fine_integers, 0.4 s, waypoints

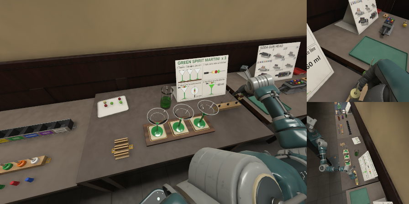R 201 -798 959, 41 -11 -90, -27 -96 0, 5, tips 15 32 124, 16 59 125, 6 45 63, -10 43 57, -22 42 51. Base. Head -38 46. Camera 113 -56 1419, 55 -42 -72, -61 -79 0
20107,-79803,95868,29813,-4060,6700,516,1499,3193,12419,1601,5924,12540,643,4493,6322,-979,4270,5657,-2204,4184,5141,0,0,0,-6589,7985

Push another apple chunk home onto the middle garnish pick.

20040,-79726,90691,29823,-4084,6681,0,1938,6371,11011,2153,2896,11059,640,4498,6342,-1030,4321,5605,-2177,4179,5154,2,14,-2,-6563,7988
